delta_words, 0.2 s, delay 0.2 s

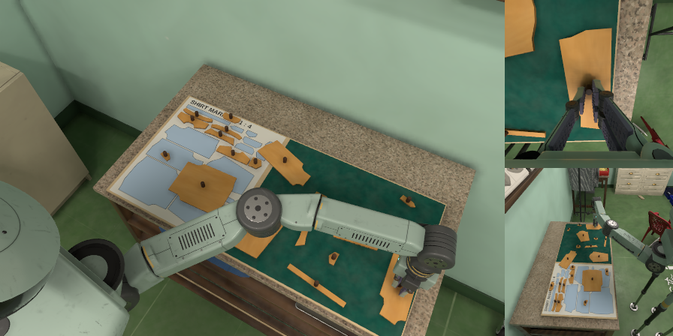R 354 1003 306, 0 100 0, 85 0 -52, 11. Base. Camera 1042, -1 84 55, 100 2 0

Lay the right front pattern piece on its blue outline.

R up 5 close 11 B500500500
